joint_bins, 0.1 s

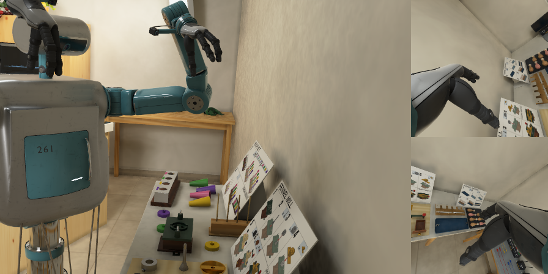R joints 122 32 -60 90 82 -115 54, 438 -177 611, 0 0 -100, 100 0 0, 96, tips 15 -12 123, 21 106 124, 4 106 125. L joints 97 35 -26 105 57 -112 26, 474 239 627, 41 0 -91, -89 23 -40, 96, tips 15 12 123, 21 -106 124, 4 -106 125. Torso joints 429. Base. Camera 1221 -502 662, -68 70 -21, 70 71 7

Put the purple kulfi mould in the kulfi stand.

127 129 128 130 128 128 129 255 128 128 128 128 128 128 128 128 128 114 125 146 137 113 130 117 255 128 128 128 128 128 128 128 128 128 129 128 128 128
